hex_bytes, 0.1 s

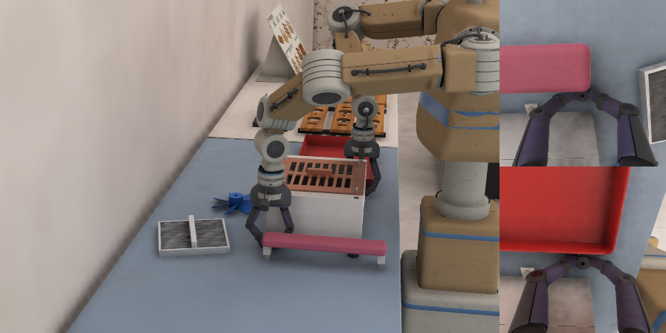R 295 780 1934, 0 100 0, 99 0 -17, 17, tips 0 -17 145, 0 17 146. L 48 778 1611, 0 100 0, -99 0 16, 17, tips 0 16 145, 0 -17 145. Base. Camera 1576, 0 35 94, 100 0 0

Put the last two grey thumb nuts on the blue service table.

800800800800800800DC58007CA80880084A80E800800800800800800DF480084A81580079881B800800800
